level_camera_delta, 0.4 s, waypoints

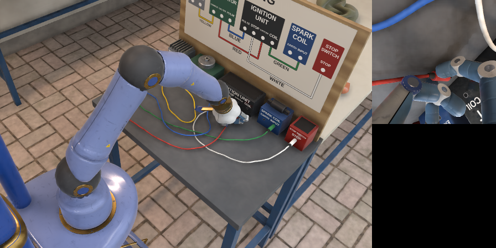R 210 910 867, 34 86 38, 56 -51 65, 20, tips 0 28 100, 12 4 132, -13 4 132. Base. Camera 910, 4 73 68, 100 -5 0

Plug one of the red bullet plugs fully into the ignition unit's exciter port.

R494487503505501506483t500500500i489496494m512497492 B500500500
